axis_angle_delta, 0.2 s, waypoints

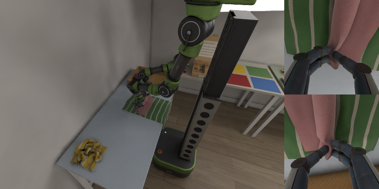R 405 -95 855, 11 0 -99, 99 1 11, 1, tips 0 -13 146, 12 6 147, -12 4 148. L 417 91 855, 11 1 -99, -99 0 -11, 0, tips 0 9 143, 12 -8 145, -12 -8 145. Base. Camera 74 888 1760, 27 -70 -66, -93 -36 0

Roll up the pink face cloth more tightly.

right position: 0.9 0.0 -0.3; rotation: 0.16 0.96 -0.25 2.5; gripper: 0.0; thumb: 0.0 1.8 -0.8; index: 0.0 -1.4 -0.7; middle: 0.0 -1.5 -0.7
left position: 0.7 0.0 -0.4; rotation: -0.24 0.97 0.00 2.2; thumb: 0.0 -1.1 -0.5; index: 0.0 0.8 -0.3; middle: 0.0 0.8 -0.3
base: 0.0 0.0 0.0
